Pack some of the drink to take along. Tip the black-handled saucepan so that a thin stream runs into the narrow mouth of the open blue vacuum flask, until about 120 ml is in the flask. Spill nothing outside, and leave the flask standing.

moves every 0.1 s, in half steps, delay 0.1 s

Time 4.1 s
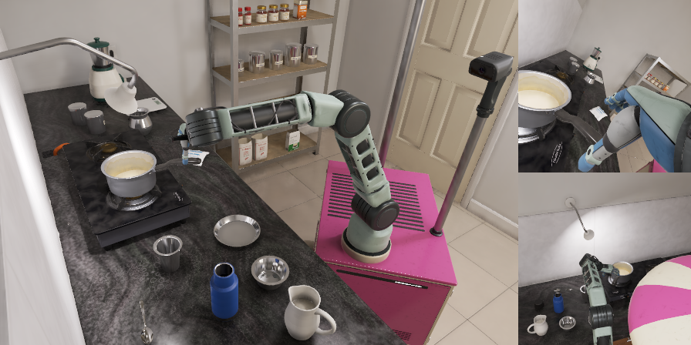C535 R447643486474593526476468592080t513490603i518589604m503590605r489590602l476588586e564614493

hold
hold
R504496501
R506494502
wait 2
R503498503
R500506506
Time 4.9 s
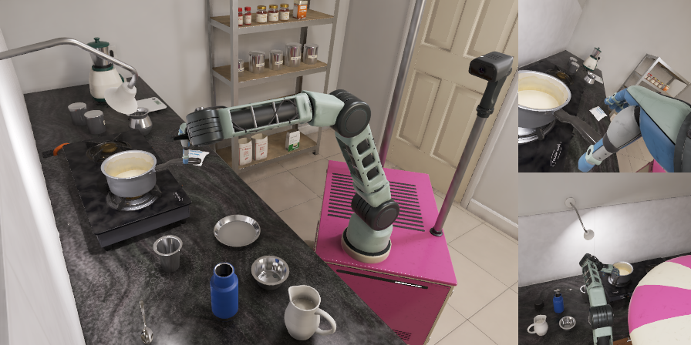C535 R447642486474593525476468592080t513490603i518589604m503590605r489590602l476588586e565614493

R496516511
R489532517
R485544524
R483552528
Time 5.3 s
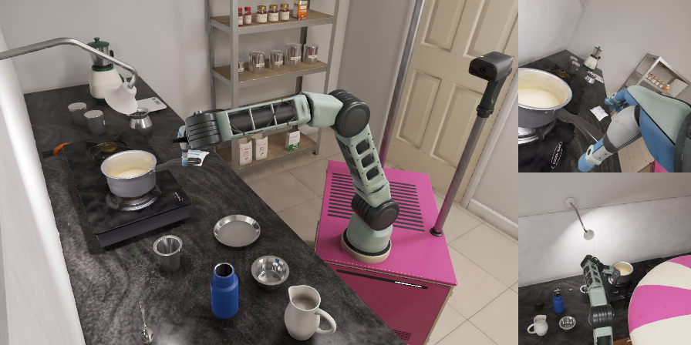C535 R446647488474593525476468592080t513490603i518589604m503590605r489590602l476588586e564614493

R483554528
R482556525
R483554522
R490544515
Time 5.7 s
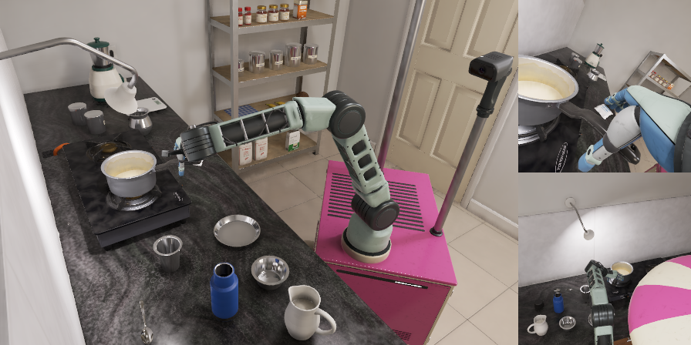C535 R441660494474593526476468592080t513490603i518589604m503590605r489590602l476588586e561616494

R494534511e489504507
R495524509
R497516507
R500506504
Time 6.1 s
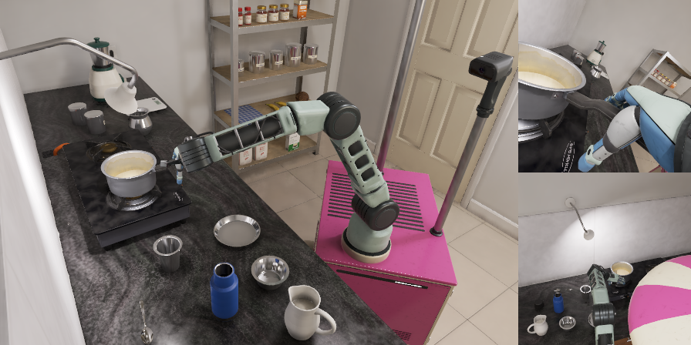C535 R439668497474593525476468592080t513490603i518589604m503590605r489590602l476588586e558617495

hold
hold
hold
Rt519498499i500498501m500487500r500491501l500490505
R502498501t522498498i500488503m500480501r500480503l498488506
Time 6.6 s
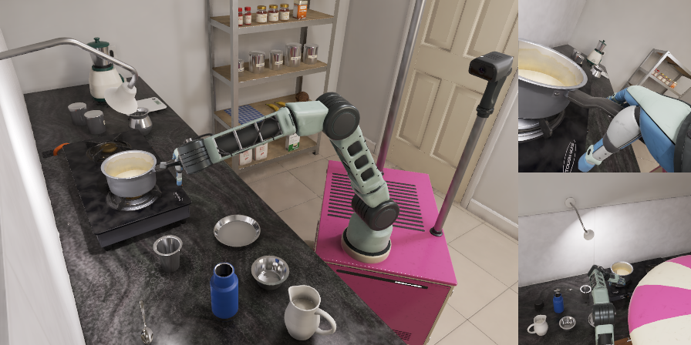C535 R439670497474593525476468592080t513490603i518589604m503590605r489590602l476588586e558617495

Rt522499497i501480504m499483502r498480502l496482507
Rt518500496i502479503m500481497r498480500l497482505
Ri502479501m500481496r499480498l499481503
Ri501480498m501481494r501481496l503483501
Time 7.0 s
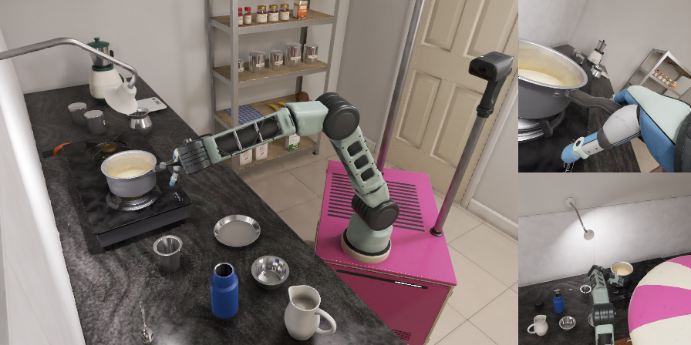C535 R439670497474593525476468592070t537488601i519571608m503569606r488569604l473570593e558617495

Ri499480497m501483493r502482494l505483499
Ri498481495m501484491r502483493l506484497
Ri498482493m500485490r502484491l506485496
Ri498485493m500486489r502485490l506485494
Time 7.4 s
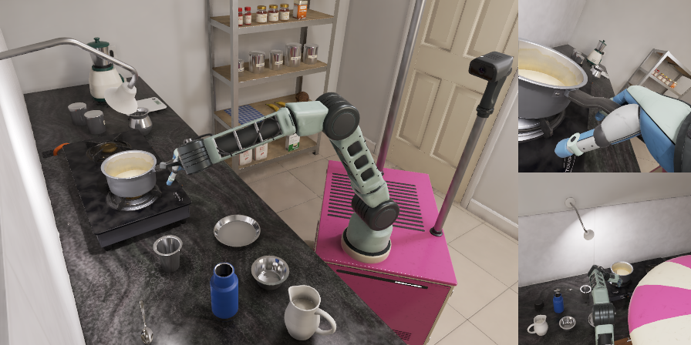C535 R439670497474593525476468592046t544488599i519547606m504546598r489546598l477549593e558617495

Ri498484491m500488488r503486489l506486493
Ri498486490m500489487r502488488l505489493
Ri500490491m501491486r502489487l504493494
Rt499511502i501500498m500493487r501491487l503496495
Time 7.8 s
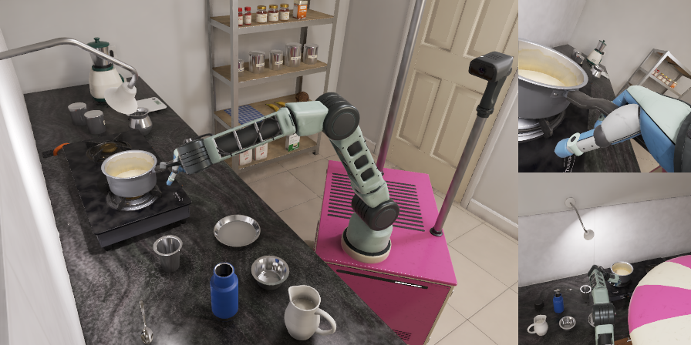C535 R439670497474593525476468592028t544488599i516528596m504530583r492528586l483531586e558617495

Rt497525503i501506501m500496489r501494489l502497496
Rt495537503i500505500m500499491r500498491l502498496
Rt494541498i499501497m500501493r500500493l502498496
Rt494542491i499498495m500502495r500501494l502499496
